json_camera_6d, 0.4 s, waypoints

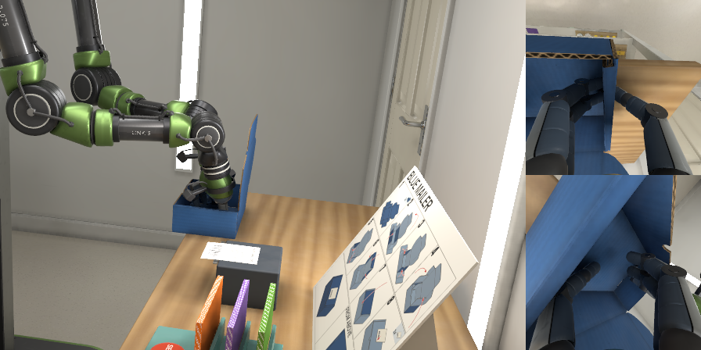R -132 83 1390, -25 56 79, -61 -72 32, 37, tips 0 -28 146, 12 26 147, -12 27 147. L -126 55 1526, 9 94 33, 13 -34 93, 6, tips 0 3 142, 12 -21 144, -12 -19 145. Base. Camera 503, 9 -96 -27
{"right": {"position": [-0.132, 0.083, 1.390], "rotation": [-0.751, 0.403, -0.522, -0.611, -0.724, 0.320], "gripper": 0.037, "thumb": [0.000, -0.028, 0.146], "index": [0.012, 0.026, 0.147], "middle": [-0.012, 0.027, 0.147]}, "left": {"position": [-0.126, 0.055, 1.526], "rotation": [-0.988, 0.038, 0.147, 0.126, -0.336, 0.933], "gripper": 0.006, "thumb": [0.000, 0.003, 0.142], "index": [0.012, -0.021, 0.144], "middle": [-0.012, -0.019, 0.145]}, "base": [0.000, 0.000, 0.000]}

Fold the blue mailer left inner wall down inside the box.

{"right": {"position": [-0.134, 0.091, 1.394], "rotation": [-0.753, 0.398, -0.523, -0.604, -0.733, 0.313], "gripper": 0.057, "thumb": [0.000, -0.048, 0.148], "index": [0.012, 0.026, 0.147], "middle": [-0.012, 0.027, 0.147]}, "left": {"position": [-0.125, 0.058, 1.527], "rotation": [-0.988, 0.038, 0.150, 0.147, -0.074, 0.986], "gripper": 0.000, "thumb": [0.000, -0.013, 0.134], "index": [0.012, -0.017, 0.143], "middle": [-0.012, -0.009, 0.142]}, "base": [0.000, 0.000, 0.000]}
